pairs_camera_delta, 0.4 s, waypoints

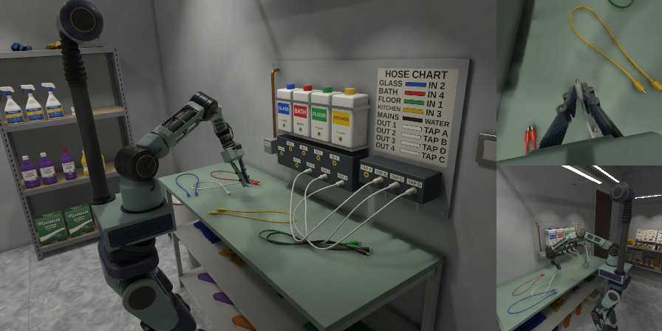R -13 79 1670, 42 91 -2, -64 28 -72, 14. Base. Camera 700, -6 -95 -32

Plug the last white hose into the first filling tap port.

position x=+40 y=-66 z=-62 rotation rx=-0.3 ry=-6.6 rz=-2.3 grip=-7 | base forward=+0 left=+0 turn_left=+0.0
